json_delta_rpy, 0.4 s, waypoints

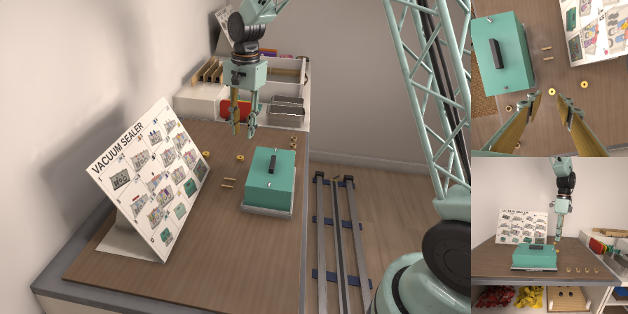R 560 -484 149, -1 1 -100, 95 -31 -1, 44. Base. Camera 383 480 674, 17 -82 -55, -98 -22 2

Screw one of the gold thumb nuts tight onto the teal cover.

{"arm": {"position": {"x": 7.0, "y": -8.0, "z": -46.6}, "rotation": {"roll": -0.3, "pitch": -0.4, "yaw": 35.0}}, "base": {"forward": 0.0, "left": -0.1, "turn_left": 0.0}}
